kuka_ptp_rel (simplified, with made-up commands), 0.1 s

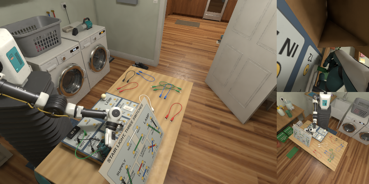R joints 43 -1 31 -61 -100 44, 474 -368 55, -73 -42 -54, 50 -87 0, 10, tips 17 30 106, 18 65 108, 7 44 71, -10 41 63, -22 40 56. Torso joints 445. Base. Camera 617 -744 830, 9 73 -67, 99 -10 3

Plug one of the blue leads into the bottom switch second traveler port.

GRIP(9.2)
SET_middle({middle_x 0.0, middle_y -0.8, middle_z 1.0})
